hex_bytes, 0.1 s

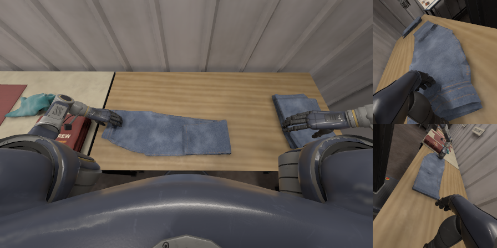R 481 495 181, 0 100 0, -96 0 27, 96, tips 15 -12 123, 21 106 124, 4 107 126, -12 107 122, -28 105 102. L -452 690 304, 2 100 1, -100 2 0, 86, tips 15 4 125, 21 -98 126, 4 -97 125, -12 -98 121, -27 -97 106. Base. Head 0 66. Camera 1537, 0 91 41, 100 0 0

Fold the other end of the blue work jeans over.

8008008008008008000008008008008008008008008008008008008008008008008007E980980E80180019D800800800800800800800800800800800800800800800800800800800800
